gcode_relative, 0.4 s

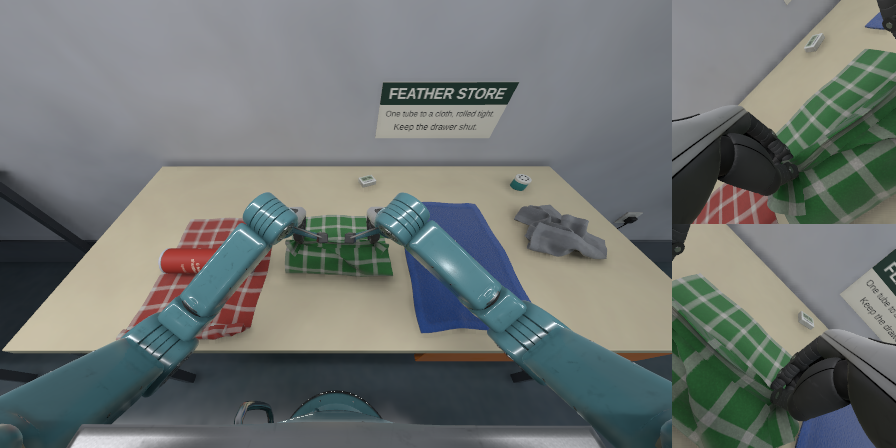R 501 -95 900, 0 -1 -100, 100 0 0, 0, tips 15 45 122, 20 56 125, 4 53 124. L 500 95 900, 0 0 -100, -100 0 0, 0, tips 17 -46 122, 19 -57 125, 5 -52 123. Base. Head 0 49. Camera 142 0 1372, 66 0 -75, 0 -100 0

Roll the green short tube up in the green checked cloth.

T1 G91 G1 X22.7 Y0.1 Z-13.1 A0.3 B3.1 C0.1 S0.0
T2 G91 G1 X22.7 Y-0.8 Z-12.6 A0.1 B2.9 C0.0 S0.0
